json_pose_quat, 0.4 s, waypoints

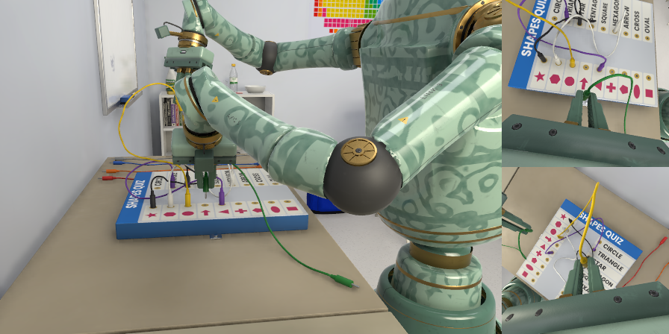R 556 -230 252, 22 26 -94, 74 -67 -1, 10. L 511 -4 119, -3 -55 -84, -100 6 -1, 10. Base. Camera 540 781 359, -14 -95 -26, -99 14 1
{"right": {"position": [0.556, -0.230, 0.252], "rotation": [0.077, -0.900, -0.399, -0.157], "gripper": 0.010}, "left": {"position": [0.511, -0.004, 0.119], "rotation": [0.208, 0.655, -0.699, 0.198], "gripper": 0.010}, "base": [0.000, 0.000, 0.000]}

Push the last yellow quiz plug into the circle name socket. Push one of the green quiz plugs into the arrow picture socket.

{"right": {"position": [0.598, -0.297, 0.180], "rotation": [0.159, -0.802, -0.525, -0.235], "gripper": 0.000}, "left": {"position": [0.507, -0.072, 0.085], "rotation": [0.251, 0.696, -0.610, 0.285], "gripper": 0.000}}
